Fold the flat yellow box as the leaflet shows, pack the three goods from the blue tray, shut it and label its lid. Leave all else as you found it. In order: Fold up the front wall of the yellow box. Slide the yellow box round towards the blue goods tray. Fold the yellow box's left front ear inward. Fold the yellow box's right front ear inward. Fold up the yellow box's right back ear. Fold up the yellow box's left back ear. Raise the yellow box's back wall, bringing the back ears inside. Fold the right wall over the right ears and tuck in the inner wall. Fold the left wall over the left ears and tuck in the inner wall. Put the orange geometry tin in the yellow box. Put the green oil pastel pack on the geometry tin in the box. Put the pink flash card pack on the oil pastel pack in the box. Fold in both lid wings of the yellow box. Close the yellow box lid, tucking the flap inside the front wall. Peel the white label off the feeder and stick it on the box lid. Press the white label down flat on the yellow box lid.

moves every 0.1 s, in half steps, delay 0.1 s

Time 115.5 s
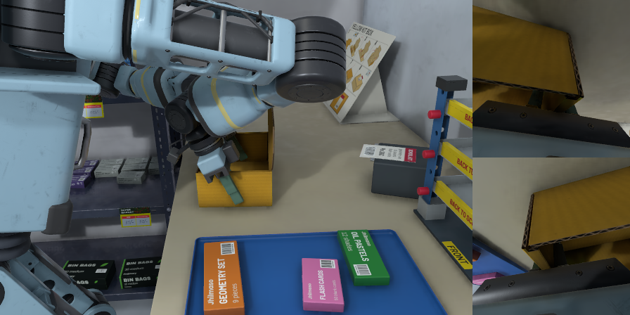C524 R500611442541591499504499600009e528530393 L504610499546589505502494600026e411562536

L495512495490502509488
R502508500 L495508491488504508500
R501504504 L492504501493502505500
R500502522500492500500 L481502519495494503500
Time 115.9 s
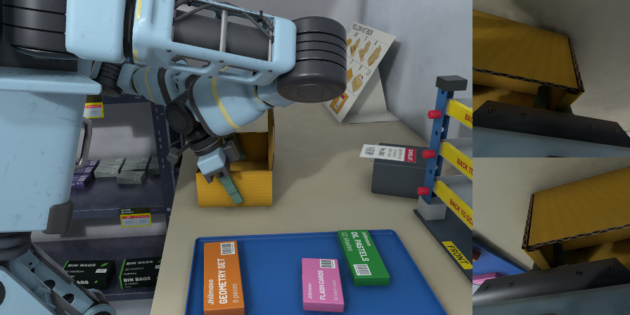C524 R500611442541591499504499600009e528530393 L503611498539592500503499600014e413561535

R499502544500484500500e494492534 L466502543498486500500
R495502554500480500500 L459502552498482498500
R495502556500482500500 L457502554500480500500
R495502554500482500500 L459502552500480500500
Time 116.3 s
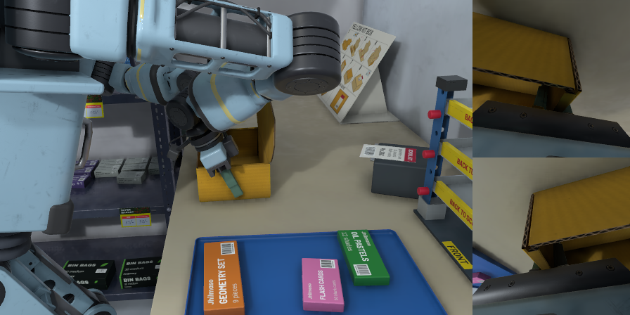C524 R499611452541591504493499600009e527529399 L496611507539592502493501600014e406561540

R495502552500482500500 L462502546500482500500
R497502544500484500500e491494529 L467502539500486500500
R497502532500488500523e492492523 L477502529500490500518
R499502516 L487502514500494500500
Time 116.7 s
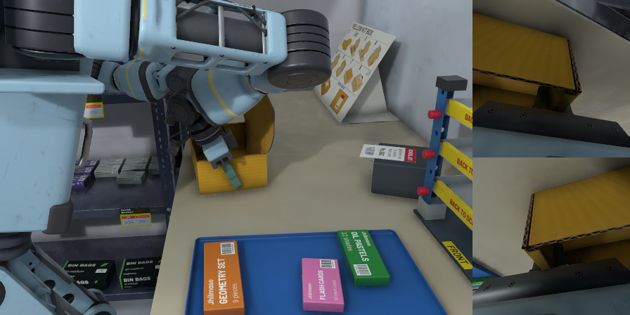C524 R498611462540591508481499598010e525529406 L488611517538592507481500598015e396561544

hold
R498504500
hold
hold
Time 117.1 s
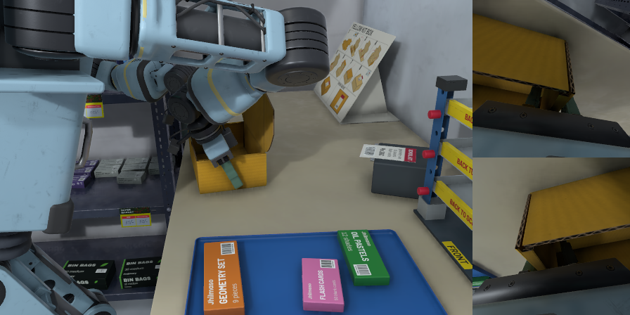C524 R498611463540591509479499598032e525528407 L487611518538592508479500598032e395560544

R498500498 L500498500
R492484497 L492482499
R486464498 L486464498e493484515
R488458498 L488462498e498482514
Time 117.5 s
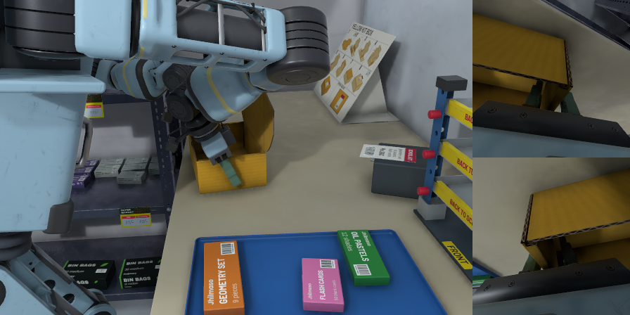C524 R497608463540591509479499598032e525527407 L486608518538592508479500598032e394560545

R496462499 L494468499e503486509
R500464500 L500470500
R500466500 L500472498
R500464500500496502500 L500472500
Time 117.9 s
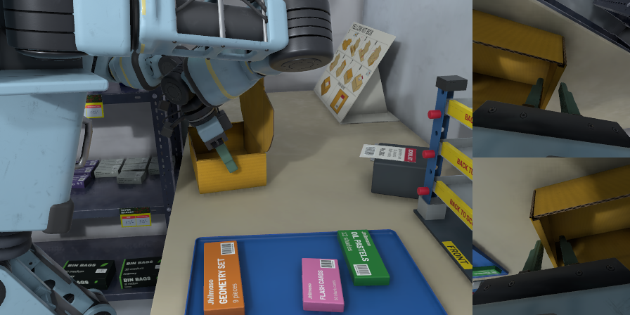C524 R496600463540591509479499598032e526523407 L485601517538592508479500598032e394556547

R500464498497490504500 L500470500500502502500
R501464496497480506500e511464482 L500470500500512510500
R499466492496472510533 L500470500501524516500
R500468486494468511500 L499470504503528521500
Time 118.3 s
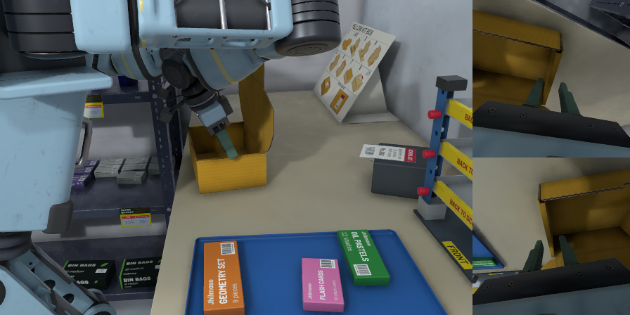C524 R496592462536593512469500595033e528517404 L485594518534594506485499599032e397554549

R499472482494466511500 L495472507504528523512
R496478475494466509500 L492474511504528523500
R497482469494468509500 L491476515503530521500
R497486467494468511500e511476447 L489480516503530521500
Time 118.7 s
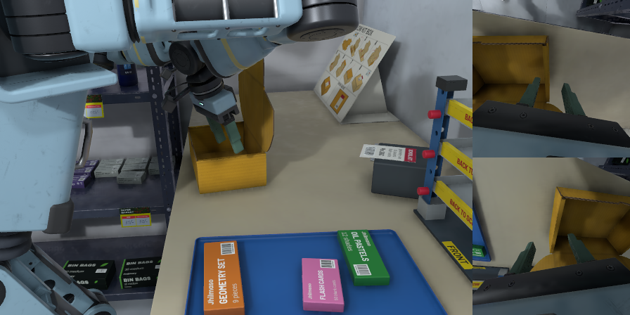C524 R495586457525596515446501584065e531510395 L484588519520598503508496600044e403547550

R498490465496466512500e507478446 L487482520503528521500
R498494463496466510500 L486486522502528523500
R498496463494468509500 L486490524504528523500
R499496469494468511500 L486494526505530521500
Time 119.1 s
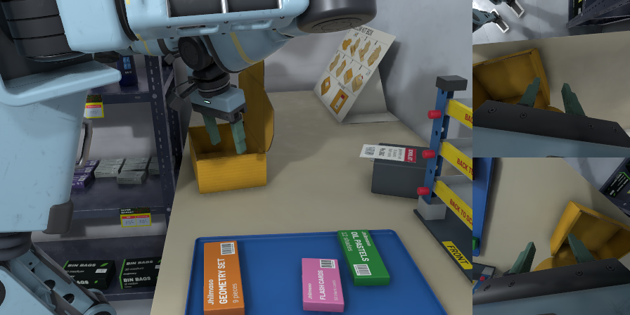C524 R495584450513598517426498568065e533506383 L481584524504600502530497595044e407542552

R500498478494470509500 L486494526503530521500e515466507
R498500488497480506500 L487496520502528523500e519456507
L491496517503526521500e522460504
L494500509502516512500e514478502
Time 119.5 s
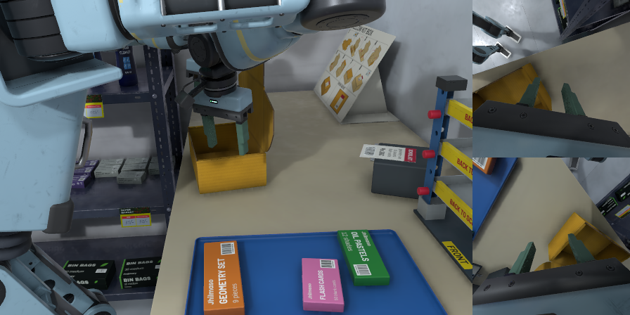C524 R495583446505599516416496553065e533504375 L478583529489599506551501586044e411535553

hold
hold
hold
hold
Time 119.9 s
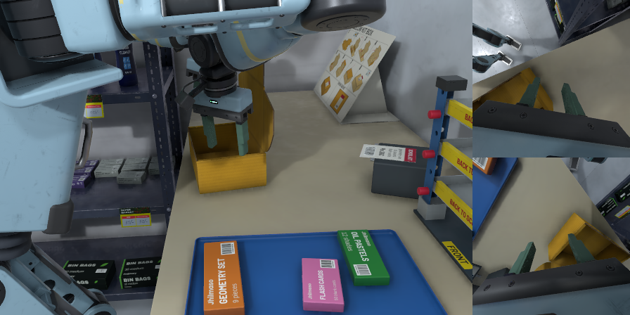C524 R495583446505599516416496554065e533505375 L477583530485599507554502584044e413532553

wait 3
R500500498 L498500500
R500500498498500500500
hold
hold
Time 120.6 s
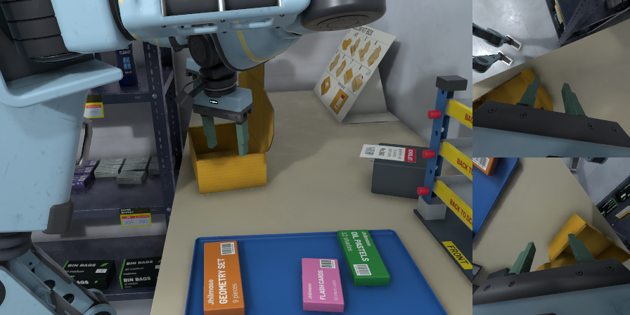C524 R495583445505599515416496554065e533505375 L477583530485599507554502584044e412532553

R502500502 L500500502 B499500499
R505500509500498500500 L499500506 B497501496
R505500517500496500500 L498500514500496500500 B494501492
R508500524500496500500 L494500521500494500500 B492501488
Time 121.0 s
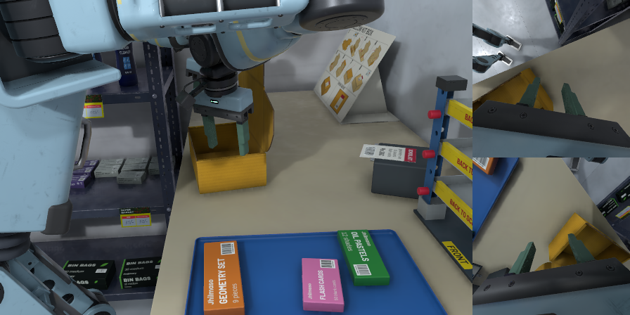C524 R495583446505599515416496553065e532504375 L477583530485599507555502584044e412532553

R513500529500494500500 L494500525500494500500 B490501485
R517500533502492500500 L493500527500494500500 B488502482
R516500537502492500500 L492500533500492500500 B487502480
R516500539500492500500e499494530 L492498535500492500500 B486502479
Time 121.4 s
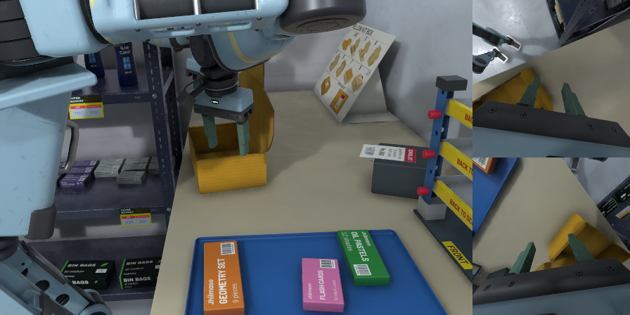C524 R495583446505599516416496553065e526505372 L477583530485599507555502584044e412532552

R518500539500492500500 L494498534500492500500 B486502479
R518500537500492500500 L495500532502492498500 B487502480
R515500533500492500500 L495502528502492500500 B488502482
R513500529500494500500 L496500524500494500500 B490502485
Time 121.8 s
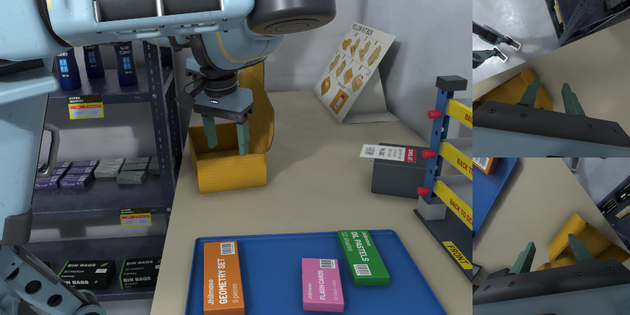C524 R495583446505599515416496554065e517504368 L477583530486599508555501584044e412531550

R511500522500496500500 L497500520500496500500 B492501489
R506500515 L498500514 B495501493
L499502506500498500500
hold
